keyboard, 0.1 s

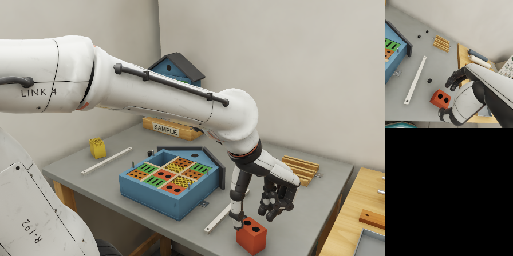R 129 476 608, -10 99 -6, 82 12 56, 64, tips 21 23 176, 34 109 178, 9 109 178, -14 57 94, -30 55 84. Base. Camera 1384, -1 39 92, 100 2 0

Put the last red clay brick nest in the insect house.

> f3 index -1 -1 0
